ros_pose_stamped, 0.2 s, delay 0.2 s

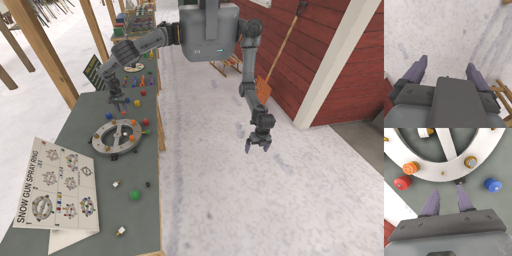R 166 -586 104, 0 0 -100, -13 -99 0, 40. L 542 206 48, 0 0 -100, 0 -100 0, 94. Base. Camera 1157 -175 832, -73 4 -69, 8 100 -3
right_pose: {position: {x: 0.1656, y: -0.5862, z: 0.1036}, orientation: {x: -0.998, y: 0.065, z: 0.002, w: 0.002}}
right_gripper: {position: 0.0405}
left_pose: {position: {x: 0.5423, y: 0.2061, z: 0.0481}, orientation: {x: 1.000, y: 0.000, z: 0.000, w: 0.000}}
left_gripper: {position: 0.0940}
base: {forward: 0.0000, left: 0.0000, turn_left: 0.000}

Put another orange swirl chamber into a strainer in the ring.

right_pose: {position: {x: 0.0843, y: -0.6181, z: 0.0840}, orientation: {x: -0.998, y: 0.066, z: 0.001, w: 0.001}}
left_pose: {position: {x: 0.5424, y: 0.2060, z: 0.0477}, orientation: {x: 1.000, y: 0.000, z: 0.000, w: 0.000}}
